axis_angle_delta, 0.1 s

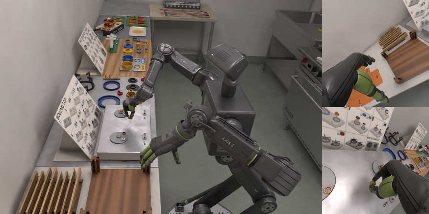R 462 -230 112, -1 -1 -100, 69 -72 0, 3, tips 15 34 124, 16 59 125, 6 45 63, -10 43 56, -22 42 51. L 333 375 353, 0 0 -100, -100 0 0, 96, tips 15 12 123, 21 -106 124, 4 -106 125, -13 -107 122, -28 -104 102. Base. Camera 410 1112 1060, -7 -83 -55, -100 5 5

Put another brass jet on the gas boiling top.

right position: 0.9 2.3 0.2; rotation: 0.05 0.00 1.00 9.4; gripper: 0.0; thumb: 0.1 1.4 -0.5; index: 0.2 -1.3 -0.5; middle: 0.0 0.0 0.1; ring: 0.0 -0.1 0.0; little: 0.1 -0.1 0.0
left position: 0.0 0.0 0.0
base: 0.0 0.0 0.0
